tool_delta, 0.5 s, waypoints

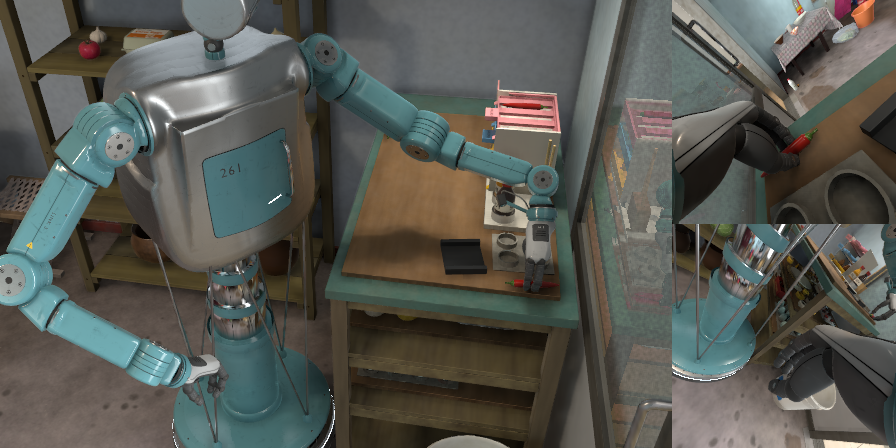R -301 1138 954, 0 100 0, 70 0 71, 19, tips 15 30 124, 24 64 125, 6 64 126. L 405 1025 1165, -1 100 -7, 11 7 99, 14, tips 15 -32 125, 24 -61 126, 7 -61 127. Base. Camera 1836, -2 59 81, 100 3 0

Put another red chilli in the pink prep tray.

R500500500500500500501t500500500i500500500m500500500 L499502482500500493486t500490496i499503498m500505497 B500500500
